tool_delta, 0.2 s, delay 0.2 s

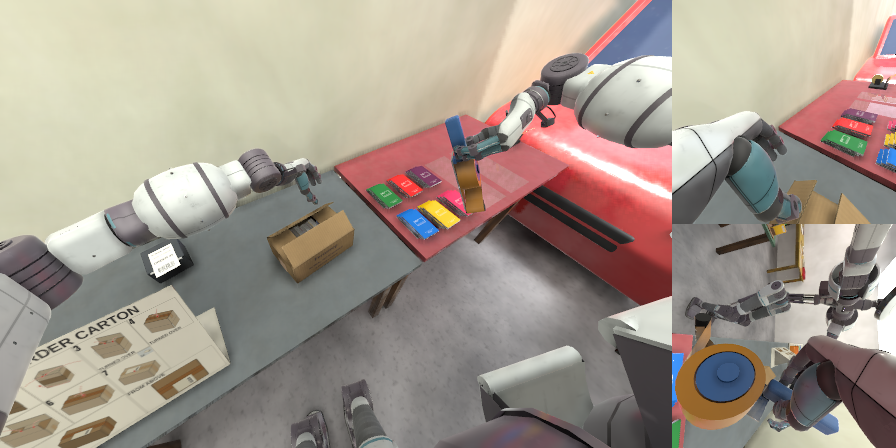R 362 377 570, -71 64 29, -38 0 -93, 16, tips 22 40 153, 29 76 154, 6 76 154. L -73 544 582, 44 90 6, -2 7 -100, 70, tips 21 -13 153, 30 -103 154, 5 -103 154. Base. Head -14 52. Camera 771, 0 78 62, 100 0 0

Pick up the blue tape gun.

R499501499500501500485t499527489i500482493m500493497 L499500499500500500501t500500500i500500500m500500500 B502506432 E499500
